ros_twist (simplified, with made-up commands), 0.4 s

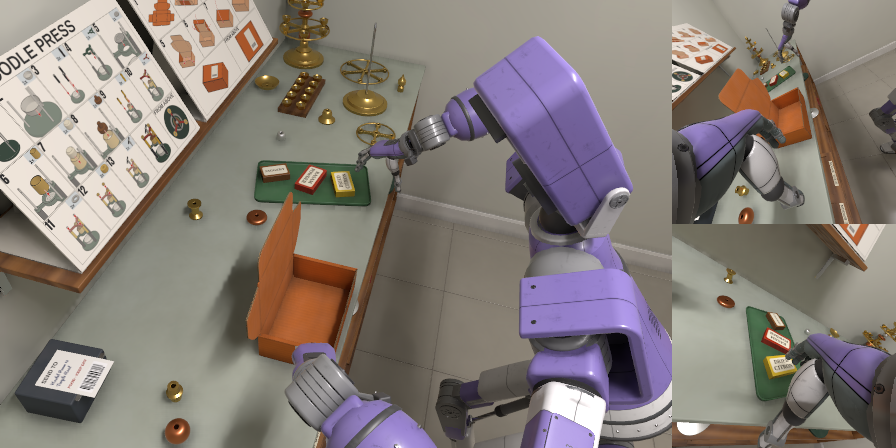R 431 -422 113, 3 -4 -100, 94 -34 4, 96, tips 15 -15 121, 21 109 122, 4 110 124, -13 110 119. L 400 268 208, 0 0 -100, -34 94 0, 75, tips 15 -2 124, 21 -92 125, 4 -91 125, -13 -92 122. Base. Camera 326 689 1000, 13 -71 -69, -96 -26 8

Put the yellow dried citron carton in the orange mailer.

right_twist: {linear: {x: 0.106, y: -0.056, z: -0.018}, angular: {x: 0.04, y: 0.02, z: -0.74}}
right_gripper: {position: 0.096}
right_thumb: {thumb_x: 0.000, thumb_y: 0.000, thumb_z: 0.000}
right_index: {index_x: 0.000, index_y: 0.000, index_z: 0.000}
right_middle: {middle_x: 0.000, middle_y: 0.000, middle_z: 0.000}
right_ring: {ring_x: 0.000, ring_y: 0.000, ring_z: 0.000}
left_twist: {linear: {x: 0.000, y: 0.000, z: 0.000}, angular: {x: 0.00, y: 0.00, z: 0.00}}
left_gripper: {position: 0.075}
left_thumb: {thumb_x: 0.000, thumb_y: 0.000, thumb_z: 0.000}
left_index: {index_x: 0.000, index_y: 0.000, index_z: 0.000}
left_middle: {middle_x: 0.000, middle_y: 0.000, middle_z: 0.000}
left_ring: {ring_x: 0.000, ring_y: 0.000, ring_z: 0.000}
cmd_vel: {linear: {x: 0.000, y: 0.000}, angular: {z: 0.000}}
